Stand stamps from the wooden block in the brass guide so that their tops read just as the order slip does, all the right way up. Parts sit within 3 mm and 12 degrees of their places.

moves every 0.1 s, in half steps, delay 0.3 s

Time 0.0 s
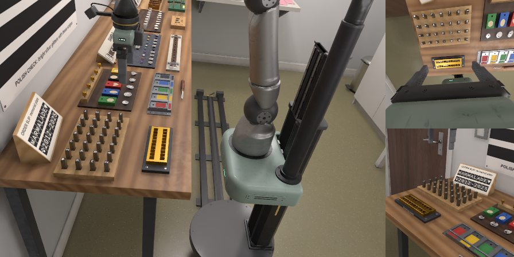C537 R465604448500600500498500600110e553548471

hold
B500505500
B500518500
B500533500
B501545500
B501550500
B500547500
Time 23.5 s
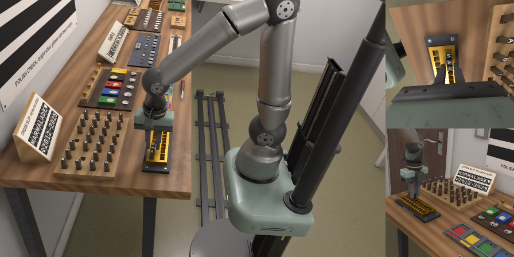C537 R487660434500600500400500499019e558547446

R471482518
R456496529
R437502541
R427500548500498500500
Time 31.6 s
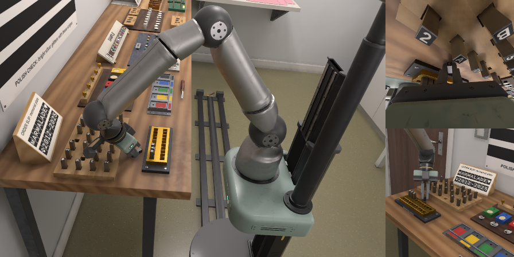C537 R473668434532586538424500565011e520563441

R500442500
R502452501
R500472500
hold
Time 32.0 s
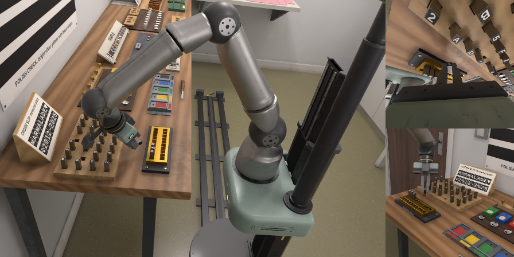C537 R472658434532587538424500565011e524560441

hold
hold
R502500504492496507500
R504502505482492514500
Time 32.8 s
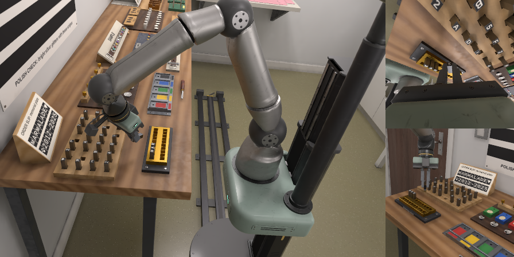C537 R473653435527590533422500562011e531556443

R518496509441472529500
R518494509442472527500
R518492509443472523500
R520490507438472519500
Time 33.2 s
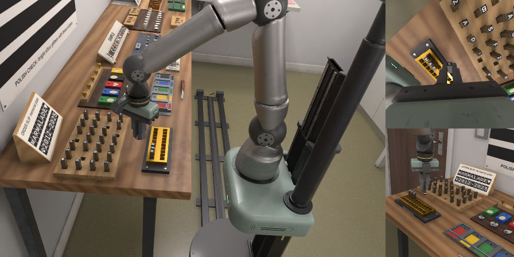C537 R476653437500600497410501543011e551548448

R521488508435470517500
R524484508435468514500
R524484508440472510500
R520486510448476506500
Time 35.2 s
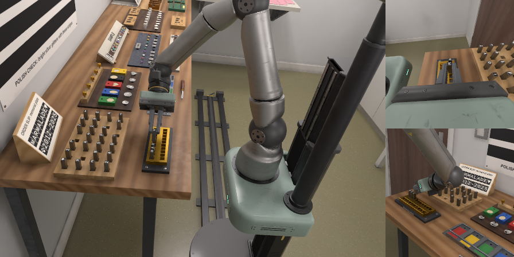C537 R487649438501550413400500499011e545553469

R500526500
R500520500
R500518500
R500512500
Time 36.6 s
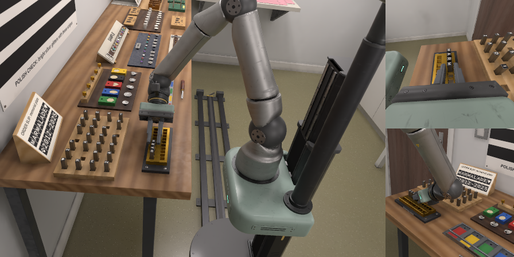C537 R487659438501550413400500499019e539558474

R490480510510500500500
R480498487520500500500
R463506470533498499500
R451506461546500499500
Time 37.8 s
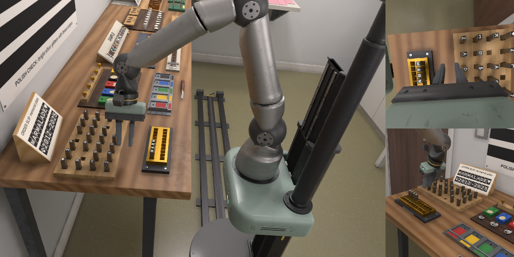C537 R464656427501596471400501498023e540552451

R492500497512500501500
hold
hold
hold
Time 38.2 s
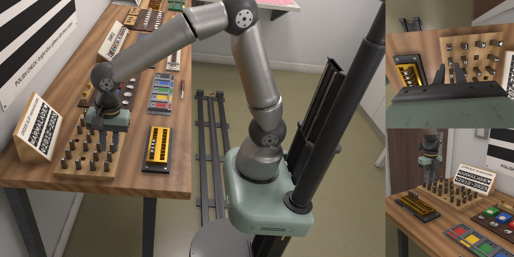C537 R456655422500600498400500498023e534555443

R500518500
R500534500
R500532500
R503520500
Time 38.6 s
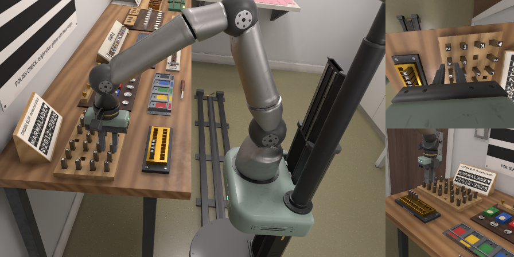C537 R456656422500600500400500498023e534555443

hold
R500502500
hold
R500500500500500500477
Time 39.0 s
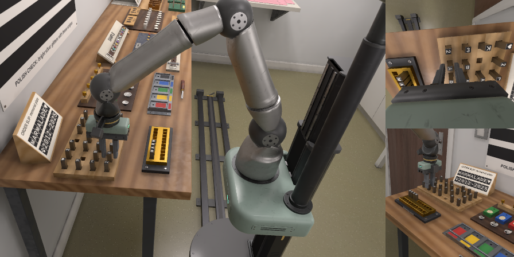C537 R456662422500600500400500498023e531556443

hold
hold
hold
hold
hold
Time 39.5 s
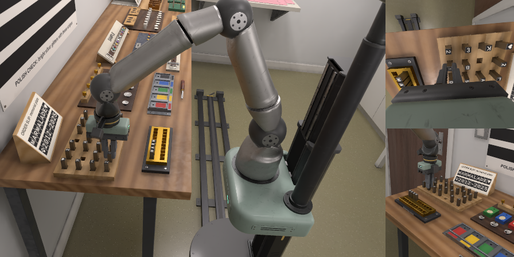C537 R456662422500600500400500498011e531556443

R500488500
R500472500
R502454501
R508444506
R524448515
R540458527
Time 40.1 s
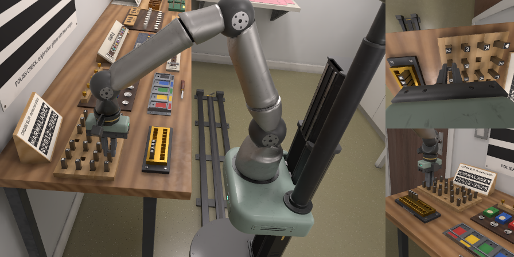C537 R456660422500600500400500498011e532555443

R557476537498502499500
R570492547
R575500551
R573500549
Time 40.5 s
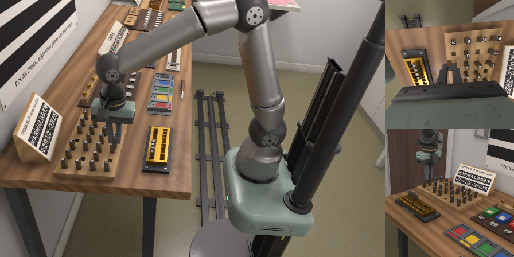C537 R460649424499600500400499498011e542551444

R568502543501500498500
R557504537
R538506526
R524506515
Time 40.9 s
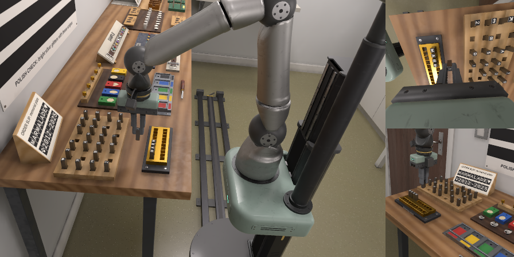C537 R475647435500600499400500499011e558547445

R510504507
R502502501
hold
hold
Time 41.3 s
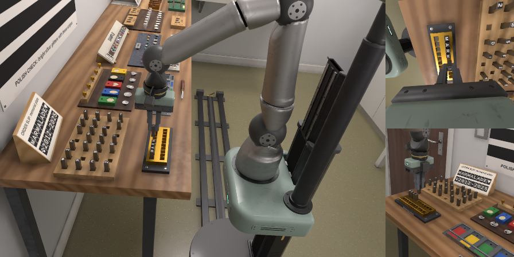C537 R487648442500600500400500499011e566546444

R500516500
R500534500
R500540500
R500536500
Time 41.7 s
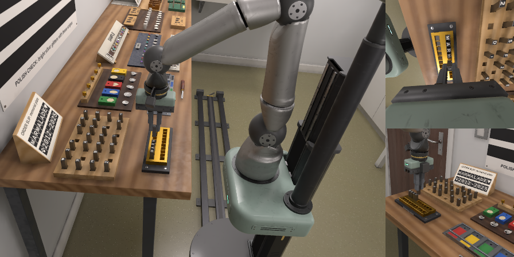C537 R487649442500600500400500499011e566546444

R500528500
R500522500
R500514500
R500510500502500501510
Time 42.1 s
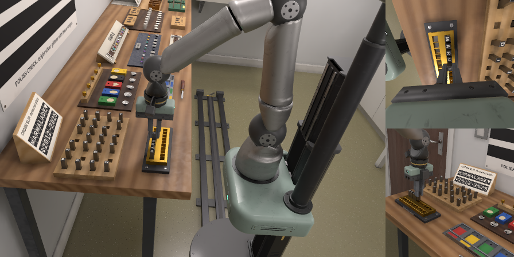C537 R487657442500600500400500499011e561546445

R500506500502500501508
hold
hold
hold
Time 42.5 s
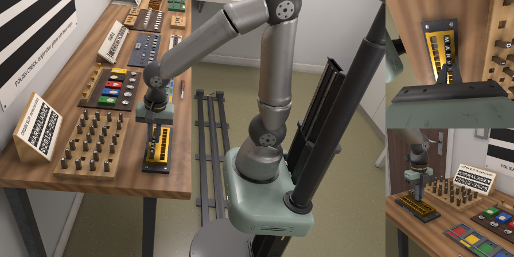C537 R487660442500600500400500499016e559547445

hold
hold
R500482500
R500464500500502500500
R496460499500510500500
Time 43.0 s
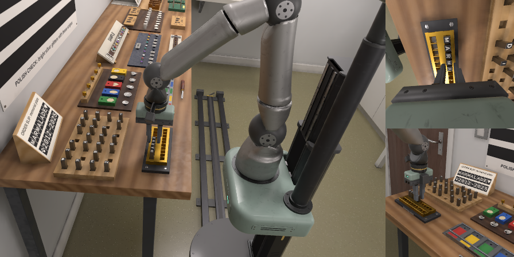C537 R487661442500600501400500499019e559547445

R486468499498518499504
R466482495500530500500
R447494491500542500500
R426500485500554500500
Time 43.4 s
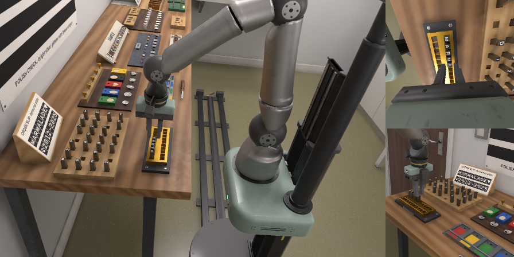C537 R487655442500600501400500500019e562546445

R413502483500564500500
R407502481500568500500
R406500482500568500500
R407500481500568500500
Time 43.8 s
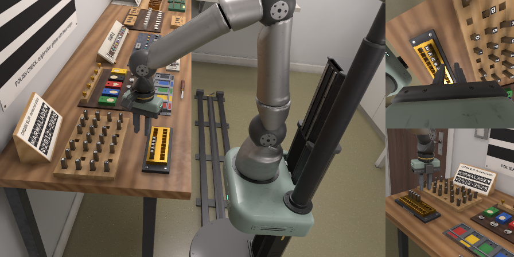C537 R475652440500600500406500533023e553548446

R406500482499568502500
R407500481499568502500
R410502483502566501500
R418508483502558501500
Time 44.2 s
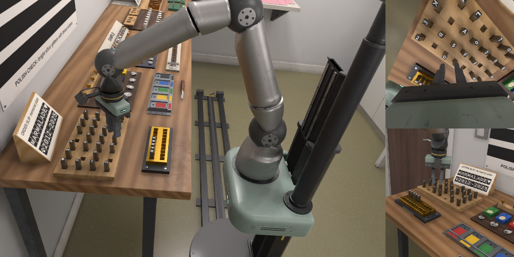C537 R457652436501600500430500572023e535554445

R431512486499548502500
R452514491499534502500
R471514496500522500500
R487510498500512500500
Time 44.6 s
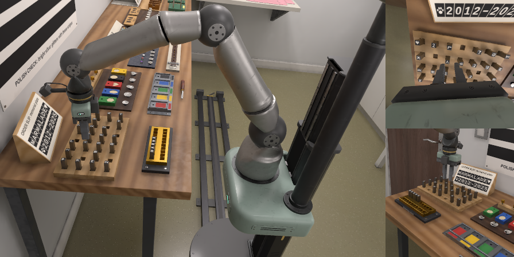C537 R434653432501600500479500598023e519564440

R496504499
hold
hold
R500518500
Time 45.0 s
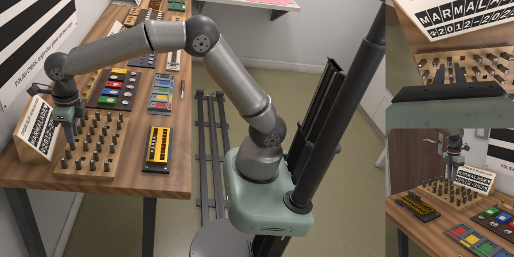C537 R427655431501600500498500600023e512569438

R500534500
R499532502
R499518502
R500510500
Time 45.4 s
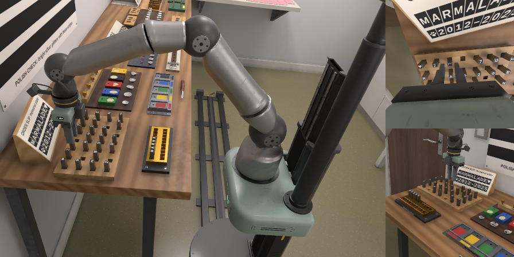C537 R427657430500600500499500600023e512570438

hold
hold
R502498501500500500477
hold
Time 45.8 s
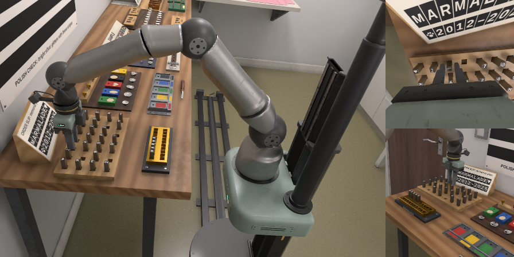C537 R427662431500600500498500600023e511571438

R500500500
hold
hold
hold
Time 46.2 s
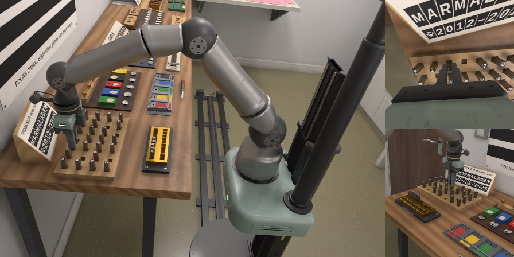C537 R427662431500600500498500600011e511571438

R500488500
R500472500500498500500
R504454501499492502500
R510446503500482500500
R528446509500470500500
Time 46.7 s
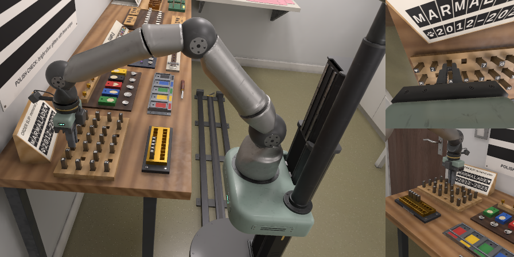C537 R427660431500600500498500600011e511571438

R550458513500458500500
R574476518500446500500
R588494523500436500500
R595500526500432500500
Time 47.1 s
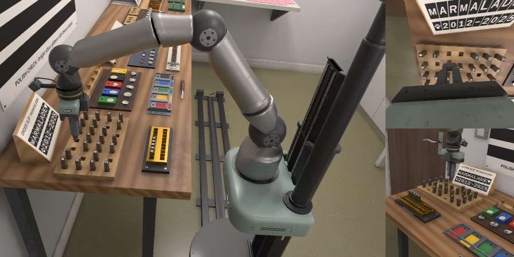C537 R430650431500600500484500599011e516566440

R596498525501432498500
R595500523501432498500
R594500525501432498500
R594498525500432500500
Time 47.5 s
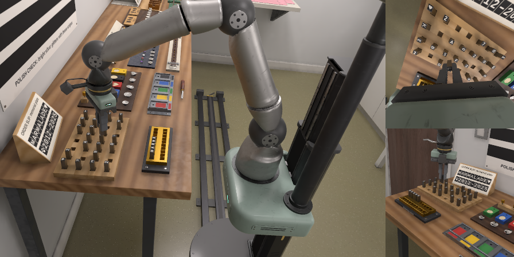C537 R451647437499600500436500577011e533555445

R593500522500432500500
R584502521501442498500
R571504518501452498500
R549506514498464499500
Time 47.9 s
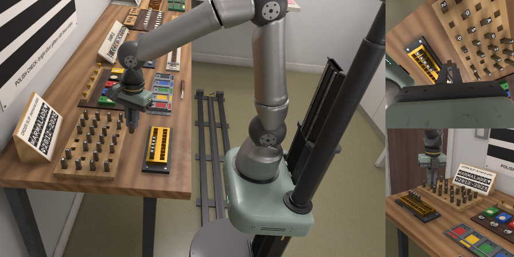C537 R472647442499600500406499534011e551548446

R528506509498478499500
R510504503501490498500
hold
R500500500
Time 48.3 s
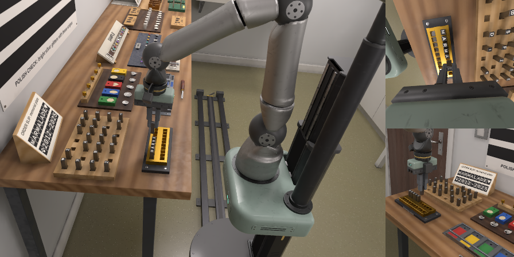C537 R486648446500600499400500502011e565546445

hold
R500502500
R500518500
R500534500
R500538500
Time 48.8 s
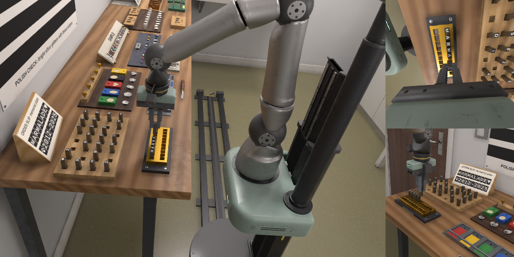C537 R487649446500600500400500499011e566546445

R500534500
R500528500
R500522500
R500514500
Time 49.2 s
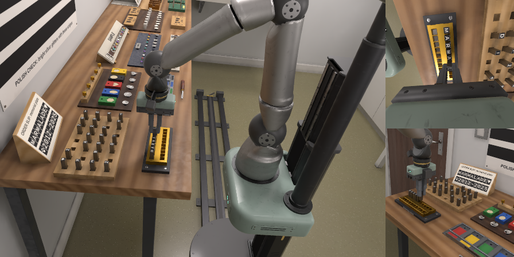C537 R487654446500600500400500499011e562546446

R500510500502498501510
R500506500500498500508
R500502500500500500500
hold
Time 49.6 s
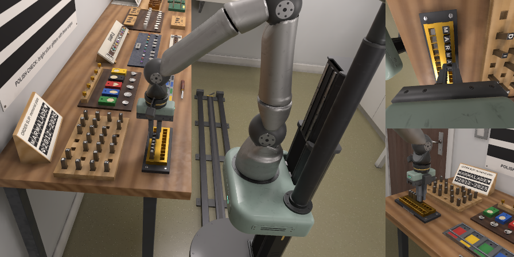C537 R487660446500600500400500499011e559547446

hold
hold
hold
hold
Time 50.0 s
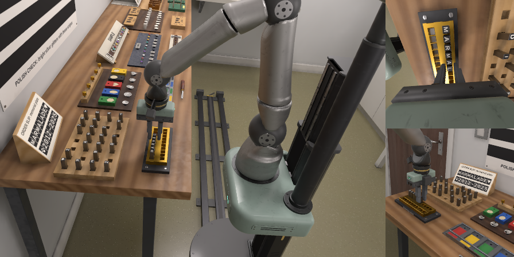C537 R487661446500600501400500499019e559547446

R500482500
R498464499
R494460498
R488468496500500500504
R467482491
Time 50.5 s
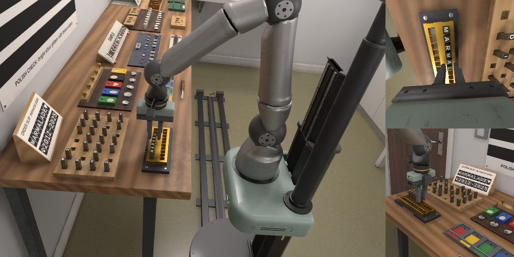C537 R487659446500600501400500499019e560546446

R445494484
R424500478
R412500474
R403502473
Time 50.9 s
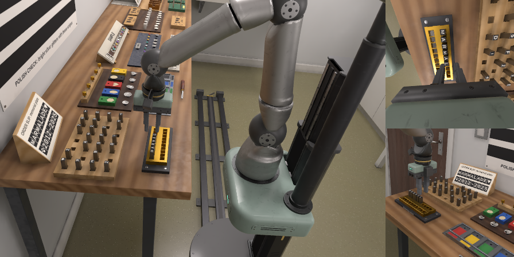C537 R483652445499600501400499499023e561546446

R403502473
R404500471
R406500472497500500500
R415506477
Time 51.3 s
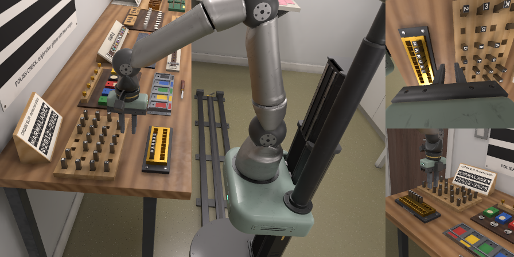C537 R464652440500600501400500499023e544551447

R427512481
R449514485
R472514491502498501500
R488508499
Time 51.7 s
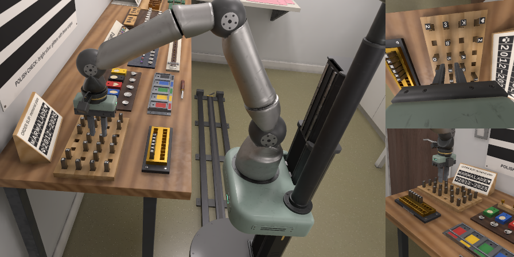C537 R444653434501600500400501499023e526559447

R496504499
hold
hold
R500518500
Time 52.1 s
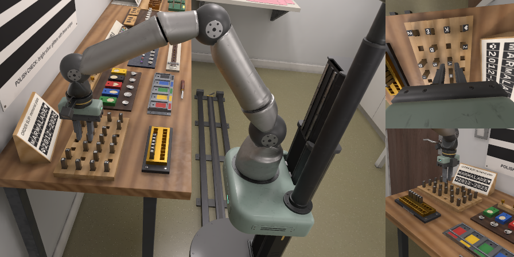C537 R436655432500600500400500498023e519564446

R501534498
R501532498
R502520501
R500510500
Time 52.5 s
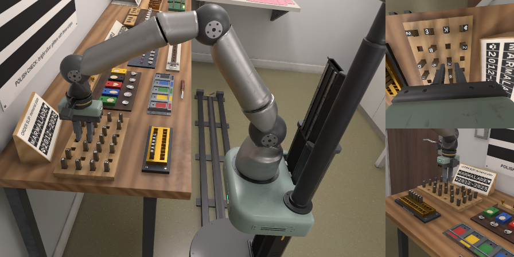C537 R436657431500600500400500498023e518564446

hold
hold
R500500500500500500477
hold
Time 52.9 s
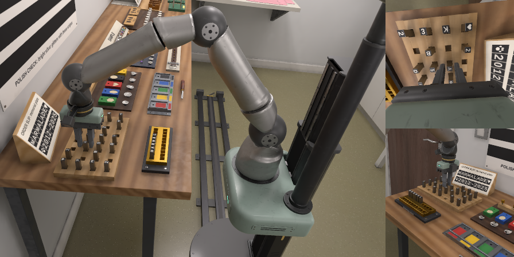C537 R436662431500600500400500498023e517565446

hold
hold
hold
hold
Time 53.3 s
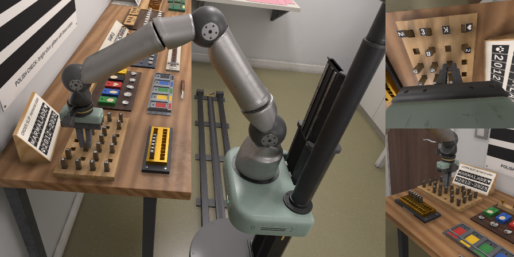C537 R436662431500600500400500498011e517565446

R499486502
R502472501
R504456501
R510444503
R529446512
R553458519
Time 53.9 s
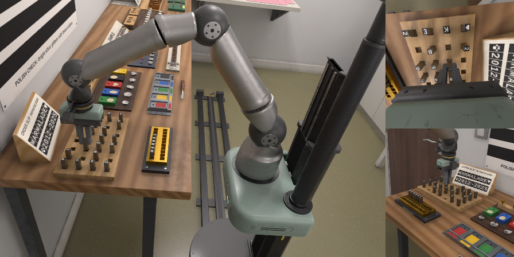C537 R436658431500600500400500498011e518564446

R576478529
R590494533498502499500
R597500535
R597500535
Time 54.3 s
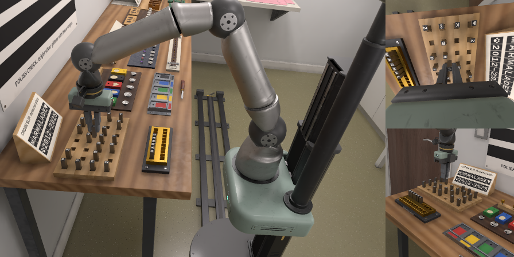C537 R445647435500600500400500498011e527558447

R598498536
R597500535
R586502532
R572504527
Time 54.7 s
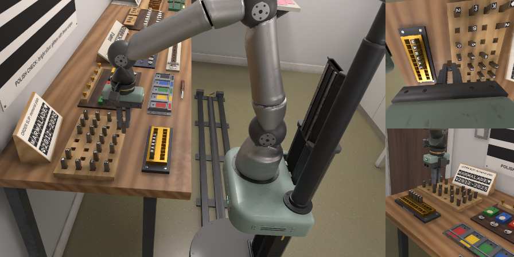C537 R466647443500600499400500499011e546550448

R550506520
R530506510
R514504505
hold
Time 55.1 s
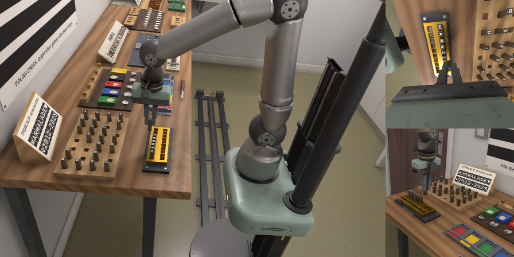C537 R484648449500600499400500499011e563546446

hold
hold
R498518499
R498534499502500501500
R499540502
